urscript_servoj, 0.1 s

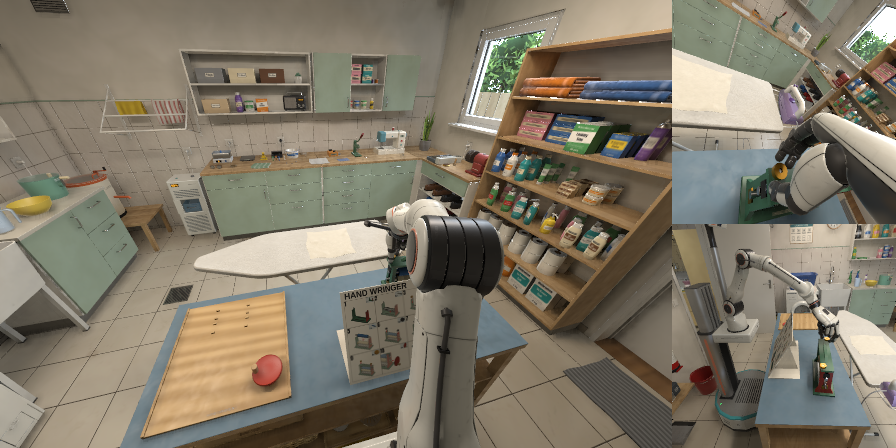R joints 21 24 95 -28 31 22, 703 -255 201, 0 0 -100, 82 -58 0, 34, tips 22 39 176, 33 95 178, 7 93 178, -14 57 93, -30 56 83. Torso joints 587. Base. Camera 30 136 816, 83 -18 -53, -21 -98 0
servoj([0.3589, 0.4114, 1.6626, -0.4825, 0.5333, 0.3817])
rq_move(191)
set_thumb([0.022, 0.039, 0.176])
set_index([0.033, 0.095, 0.178])
set_middle([0.007, 0.093, 0.178])
set_ring([-0.014, 0.057, 0.093])
set_little([-0.030, 0.056, 0.083])
set_torso([0.587])
set_base([0.000, 0.000, 0.0000])

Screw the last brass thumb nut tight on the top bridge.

servoj([0.3559, 0.4125, 1.6611, -0.4867, 0.5350, 0.3868])
rq_move(210)
set_thumb([0.022, 0.043, 0.176])
set_index([0.034, 0.089, 0.178])
set_middle([0.009, 0.088, 0.178])
set_little([-0.030, 0.056, 0.084])
set_base([0.000, 0.000, -0.0002])
